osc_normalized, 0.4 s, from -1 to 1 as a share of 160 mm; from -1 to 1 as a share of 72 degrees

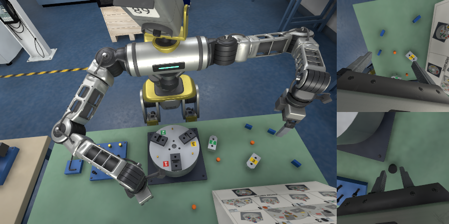R 463 -145 47, 0 0 -100, 88 48 0, 38. L 290 400 182, 0 0 -100, 93 -36 0, 110. Base. Camera 610 -21 757, -59 0 -81, 9 99 -6

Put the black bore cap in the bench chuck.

[0.000, 0.002, -0.087, 0.000, 0.000, 0.000, 0.31, 0.000, 0.000, 0.000, 0.000, 0.000, 0.000, -1.00, 0.000, 0.000, 0.000]
